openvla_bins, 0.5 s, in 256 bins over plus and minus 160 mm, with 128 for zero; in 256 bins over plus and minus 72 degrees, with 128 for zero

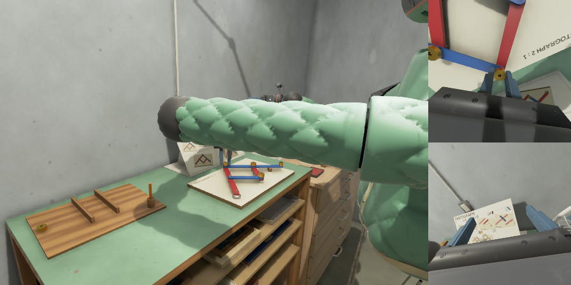R 201 -218 1358, -92 -4 40, 40 -2 92, 110. L 51 90 1167, -1 96 28, -99 3 -13, 23. Camera 1345, 0 -96 -28

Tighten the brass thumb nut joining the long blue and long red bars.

128 128 128 128 128 128 255 128 128 128 128 27 99 79
